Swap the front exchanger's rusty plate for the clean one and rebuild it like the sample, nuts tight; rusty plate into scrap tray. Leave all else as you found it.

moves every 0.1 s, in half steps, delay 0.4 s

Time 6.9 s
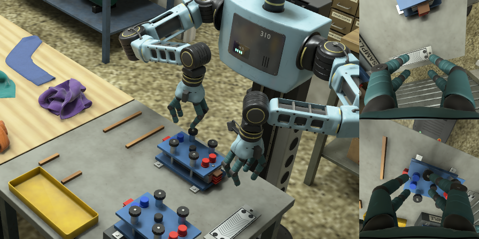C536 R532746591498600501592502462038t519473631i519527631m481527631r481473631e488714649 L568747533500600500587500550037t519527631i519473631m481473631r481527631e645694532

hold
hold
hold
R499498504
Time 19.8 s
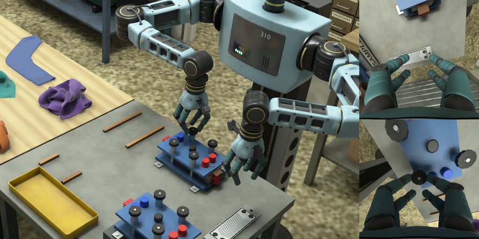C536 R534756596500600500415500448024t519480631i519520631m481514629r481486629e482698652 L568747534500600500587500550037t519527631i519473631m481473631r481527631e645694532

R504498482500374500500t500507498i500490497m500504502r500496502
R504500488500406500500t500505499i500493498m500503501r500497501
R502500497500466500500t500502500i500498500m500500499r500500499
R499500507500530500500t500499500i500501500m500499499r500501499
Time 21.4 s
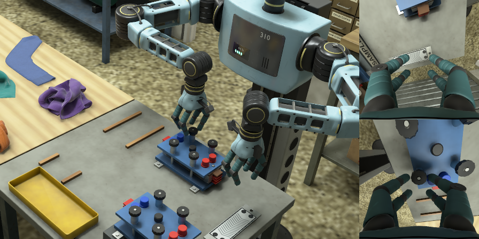C536 R534755596500600500413500451035t519475631i519525631m481523631r481477631e482698652 L568747534500600500587500550037t519527631i519473631m481473631r481527631e645694532

R517500488499648502500
R515498484500648500500
R512498481500648500500
R506500479500646500500
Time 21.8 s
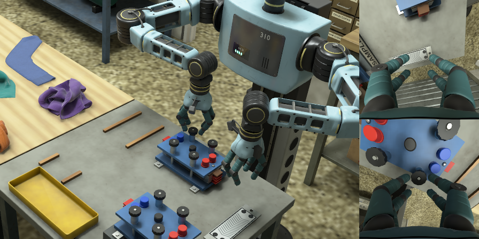C536 R539755596500600500407500536034t519475631i519525631m481525631r481475631e484700649 L568747534500600500587500550037t519527631i519473631m481473631r481527631e645694532

R500500480500646500500
R495500481499646502500
R491498483499648502500
R486498486500648500500
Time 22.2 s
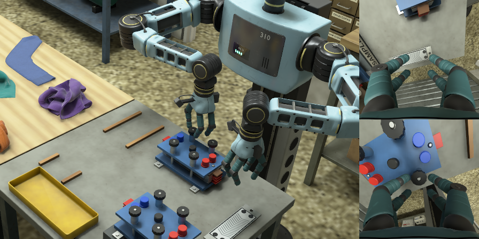C536 R541755593500600500471499596034t519475631i519525631m481525631r481475631e486703646 L568747534500600500587500550037t519527631i519473631m481473631r481527631e645694532

R481498488500648500500
R478500493500646500500
R477500497499646502500
R478500503499644502500t500504500i500496500m500495500r500505500
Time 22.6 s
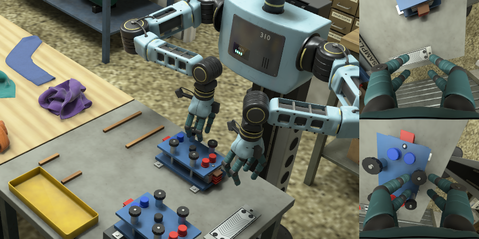C536 R541755589500600501556500583034t519475631i519525631m481525631r481475631e488706644 L568747534500600500587500550037t519527631i519473631m481473631r481527631e645694532

R482500506500626500500
R485500509500600500500t500504500i500496500m500495500r500505500
R489500507500562500500t500504500i500496500m500496500r500504500
Rt500505498i500492497m500491497r500509497
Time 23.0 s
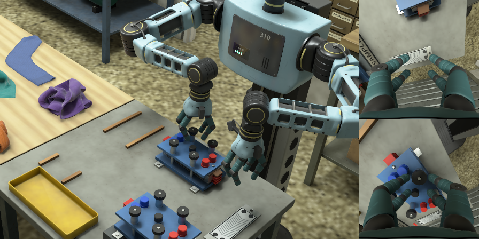C536 R538755587500600501598500520034t519475631i519525631m481525631r481475631e488709645 L568747534500600500587500550037t519527631i519473631m481473631r481527631e645694532

Rt500516494i500474489m500475488r500525489
Rt500525488i500461478m500464478r500536478
R500498503t500522489i500465480m500473483r500527483
R502498501500496500500t500520492i500469485m500483491r500516491
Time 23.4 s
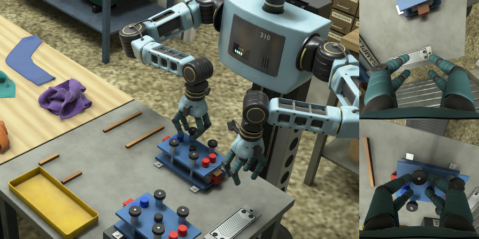C536 R534756588500600500585500447027t519479631i519522631m481520631r481480631e487711648 L568747534500600500587500550037t519527631i519473631m481473631r481527631e645694532

R504498501500472500500t499518493i500472487m500486493r500513493
R510496497500442500500t499516494i500473488m500488494r500512494
R517498498500404500500t500515495i500475489m500489495r500511495
R521498499500376500500t500514495i500476490m500491495r500510495
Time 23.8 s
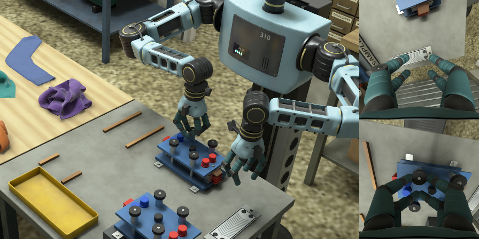C536 R534756588500600500582500443022t519482630i519519630m481505625r481495625e487711648 L568747534500600500587500550037t519527631i519473631m481473631r481527631e645694532

R523498503500360500500i500478491m500492496r500509496
R522498507500354500500t500513496i500479492m500493497r500507497
R522498515498354499500i500480493m500494498r500506498
R519498518500354500500t500512497i500481493m500495498r500506498
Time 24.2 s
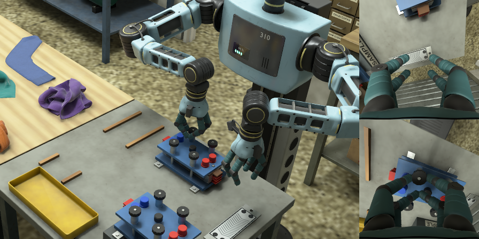C536 R535756588500600500595500470022t518481630i519520630m481505626r481494626e488710646 L568747534500600500587500550037t519527631i519473631m481473631r481527631e645694532

R514498521500354500500t500511497i500483494m500496498r500505498
R511498524500352500500t500510497i500485495m500497499r500503499
R505498527500352500500t500508498i500488496m500500499r500500499
R500498526500352500500t500506498i500490497m500502501r500498501
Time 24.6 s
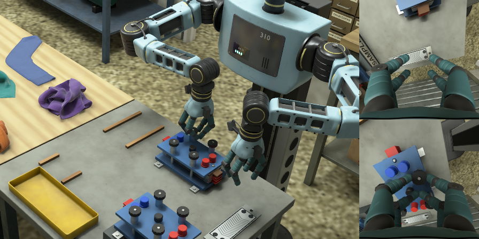C536 R539756588500600500585500553023t519481630i519520630m481506627r481494627e488707644 L568747534500600500587500550037t519527631i519473631m481473631r481527631e645694532

R495498526500354500500t500505498i500491497m500503501r500497501e486476517
R490498525500354500500t500505499i500492498m500503502r500497502
R485498522500352500500m500502501r500498501
R481500518500352500500t500508498i500489496m500498499r500502499
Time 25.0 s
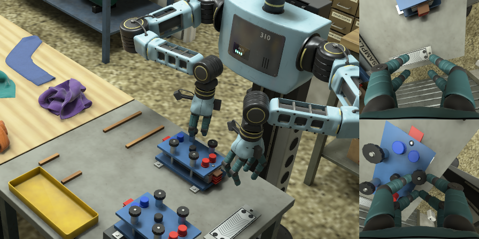C536 R541755591499600500512500599023t519481631i519520631m481506627r481493627e487704645 L568747533500600500587500550037t519527631i519473631m481473631r481527631e645694532

R479498514500352500500m500498499r500502499
R478498508500354500500t500507498i500490497m500499499r500501499
R478498503502354501500t500506498i500492497m500502500r500498500
R477498497500352500500i500492498m500503501
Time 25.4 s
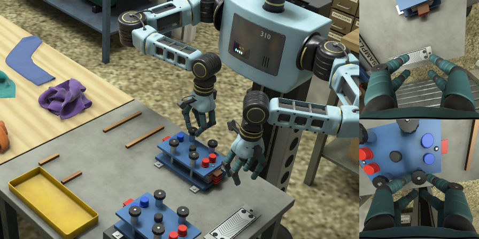C536 R540755595500600500430500572024t519480631i519520631m481509628r481490629e485701648 L568747534500600500587500550037t519527631i519473631m481473631r481527631e645694532

R478498493500352500500r500498501
R481500488500352500500t500508498i500489497m500498500r500501500
R484500485500352500500t500509497i500486495m500495498r500504498
R489500481500352500500r500505498
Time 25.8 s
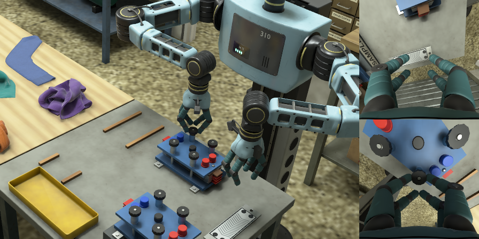C536 R536755597500600500400500491024t519480631i519520631m481508628r481491628e483698651 L568747534500600500587500550037t519527631i519473631m481473631r481527631e645694532

R495498481500352500500i500487496m500498499r500503499
R499498479500356500500t500507498i500488496r500501500
R504498482498374499500i500489496m500501500r500499500
R504498488498404499500t500505498i500492497
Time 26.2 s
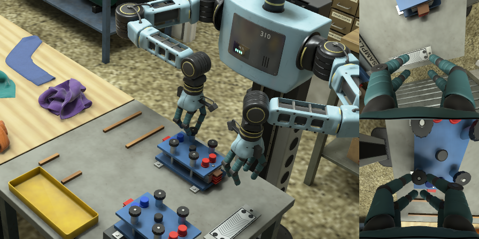C536 R533755595500600500436500423024t519480631i519520631m481509628r481490628e482696652 L568747534500600500587500550037t519527631i519473631m481473631r481527631e645694532

R502498497497466500500t500502499i500497499r500501500
R499498507499530502500t500499500i500501500r500499500
R498498516500588500500t500497500i500503500m500503500r500497500
R497500523500622500500t500495500i500505500m500505500r500495500
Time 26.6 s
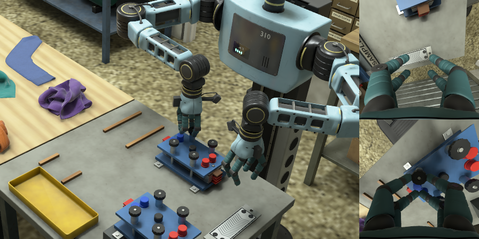C536 R532755591500600501528500404023t519480631i519520631m481507627r481492627e483695649 L568747534500600500587500550037t519527631i519473631m481473631r481527631e645694532

R501500524500640500500t500494500i500506500m500512502r500488502e493504515
R506500525500644500500t500497500i500503500m500513503r500488503e496504512
R511500524500646500500t499500500i500501500m500511503r500489503e497502508
R514500521500648500500i500499500m500508502r500493502e499510504
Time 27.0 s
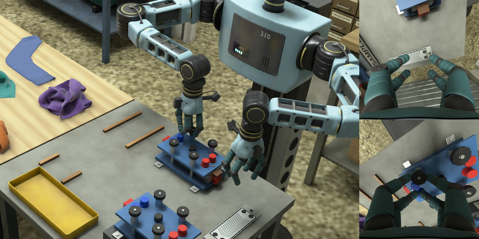C536 R532755591500600500525500403027t519479631i519522631m481508627r481491627e483695649 L568747534500600500587500550037t519527631i519473631m481473631r481527631e645694532

R519500518500648500500e500510500
R521498512500648500500m500503501r500497501e506516492
R523498506500646500500e507514488
R524498501500646500500e511516483
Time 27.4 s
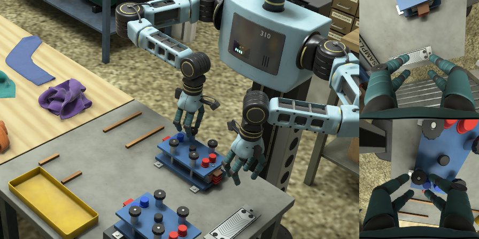C536 R533755595500600500443500418036t519474631i519526631m481520630r481480630e482696652 L568747534500600500587500550037t519527631i519473631m481473631r481527631e645693532

R522500497500648500500e512516481
R522500492500648500500e510512480
R519500489500648500500e515516478
R515498484500648500500e513514480
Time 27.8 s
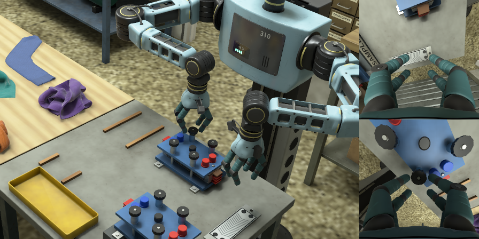C536 R536755597500600500402500482034t518475631i519525631m481524631r481476631e483698651 L568747534500600500587500550037t519527631i519473631m481473631r481527631e645693532

R509498482500648500500
R506500479500646500500
R500500480499646502500
R495500481499646502500
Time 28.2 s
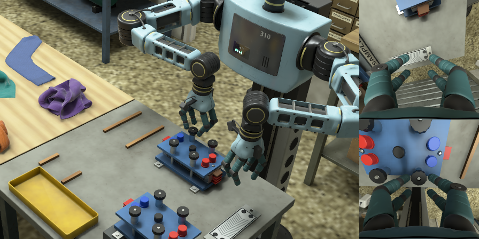C536 R540755595500600500424500565034t518475631i519525631m481525631r481475631e485701648 L568747534500600500587500550037t519527631i519473631m481473631r481527631e645694532

R491500483500648500500
R486500486500648500500
R481498488500648500500
R478500493499646502500
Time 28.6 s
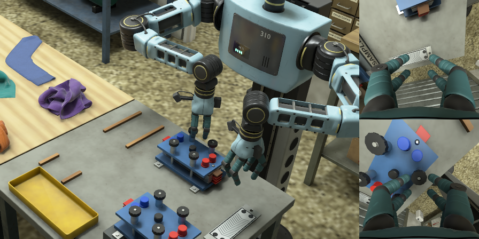C536 R541755592500600501504499600034t518475631i519525631m481525631r481475631e487703645 L568747534500600500587500550037t519527631i519473631m481473631r481527631e645694532

R477500497499646502500
R478500503500644500500t500504500i500495500m500495500r500505500
R481498505500626500500
R484498508500600500500t500504500i500495500m500495500r500505500
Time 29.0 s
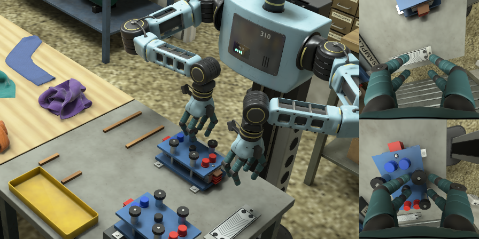C536 R539755588500600501586499550034t518475631i519525631m481525631r481475631e488706644 L568747534500600500587500550037t519527631i519473631m481473631r481527631e645694532

R491500508500562500500t500504500i500496500m500496500r500504500
Rt500506499i500490497m500490497r500510497
Rt500517493i500471487m500473487r500527487
Rt500526486i500459474m500462475r500538475
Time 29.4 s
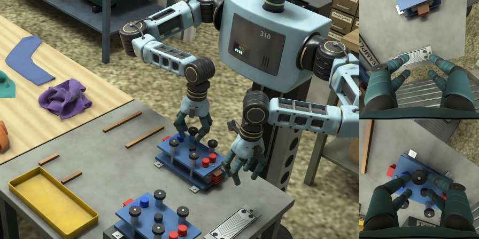C536 R535755588500600500595500468029t518478631i519522631m481522631r481478631e488709647 L568747534500600500587500550037t519527631i519473631m481473631r481527631e645694532

Rt500522489i500465480m500474484r500526483
R502498501500496500500t500516494i500472487m500488494r500512494
R504498501500472500500t501514495i500475489m500491496r500510496
R508498499500442500500t501513495i500476489m500492496r500509496
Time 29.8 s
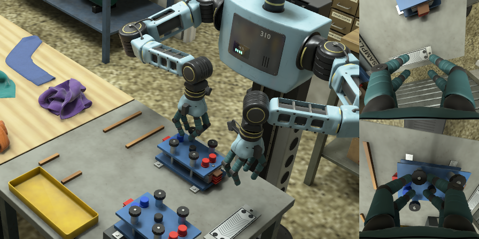C536 R534755588500600500582500443023t518481631i519520631m481511628r481489629e487710648 L568747534500600500587500550037t519527631i519473631m481473631r481527631e645694532

R514498498500404500500t500513495i500477490m500492496r500508496
R520498500500376500500t500512496i500479491m500493497r500507496
R523498503500360500500t500511496m500494497
R522498507498354499500i500480492r500506497
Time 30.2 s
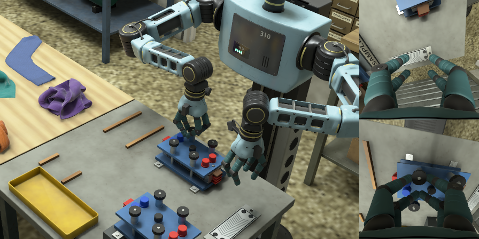C536 R534755588501600500585500447022t518481630i519519631m481506626r481495626e487710648 L568747534500600500587500550037t519527631i519473631m481473631r481527631e645694532

R520498513498354499500m500495497
R518498519500354500500i500481492r500505497
R514498521500352500500
R510498523500352500500
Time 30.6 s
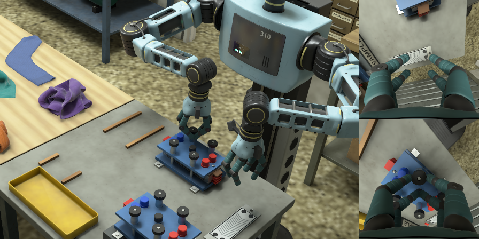C536 R537755587500600501600500500023t519481630i519519631m481506626r481494626e488708645 L568747533500600500587500550037t519527631i519473631m481473631r481527631e645694532

R505498527500352500500
R499498527500354500500t500512496i500479491m500493497r500507497
R495498526500354500500
R489498524500352500500
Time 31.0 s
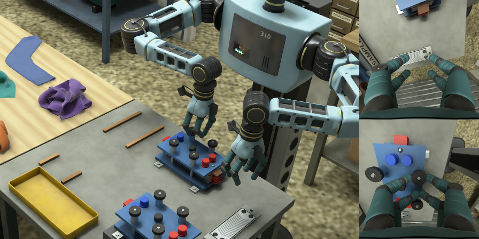C536 R541755589500600501554500584023t519480630i519519630m481506626r481494626e488705644 L568747533500600500587500550037t519527631i519473631m481473631r481527631e645694532

R485498522500352500500
R481498518500352500500
R477498513500354500500
R477498507500354500500
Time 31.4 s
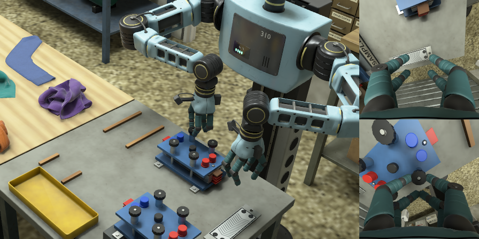C536 R541755594500600500468500595023t519480630i519519630m481506626r481494626e486702646 L568747533500600500587500550037t519527631i519473631m481473631r481527631e645694532

R478498503500354500500i501480492m500494497
R477498497500352500500
R478498493500352500500
R481498488500352500500
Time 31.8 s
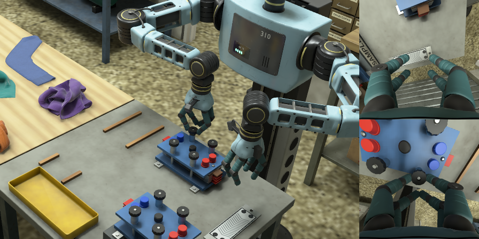C536 R538755596499600500406500534023t519480630i519519630m481506626r481494626e484700650 L568747534500600500587500550037t519527631i519473631m481473631r481527631e645694532

R487498484500352500500i501481492r500506497
R489498481500352500500i501481492
R495498481500352500500i501481492
R500498480500356500500i501481492
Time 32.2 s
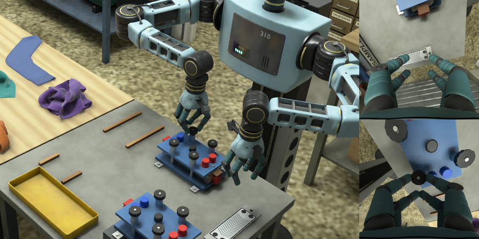C536 R534755596500600500414500449023t519480630i519519630m481506626r481494626e482697652 L568747534500600500587500550037t519527631i519473631m481473631r481527631e645694532

R504498482500374500500i501481492
R504498488500400500500i502481492
R503494492498438499500i502481492
R501490498498470499500i502481492
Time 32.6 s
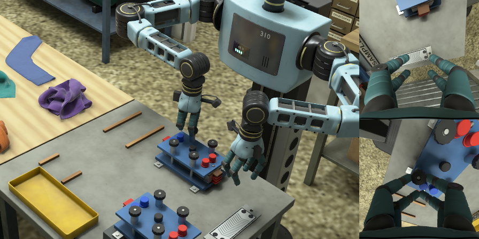C536 R532755593500600500487500401023t519480630i519519630m481506626r481494626e483696651 L568747534500600500587500550037t519527631i519473631m481473631r481527631e645694532

Ri502481492
Ri502481492
R500498503i502481492
Ri502481492
